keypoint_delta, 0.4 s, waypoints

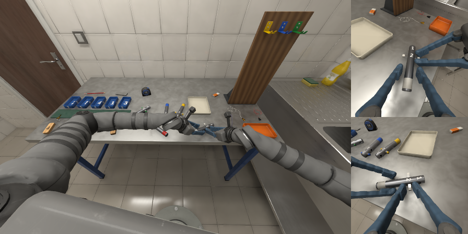R 206 556 431, -32 67 67, 91 0 43, 17. L 143 555 434, 68 65 33, 43 0 -90, 40. Head 11 46. Camera 578, 0 72 69, 100 0 0

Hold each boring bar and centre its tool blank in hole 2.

R455453525500498502513503501 L448459516499498490513498482 E500500
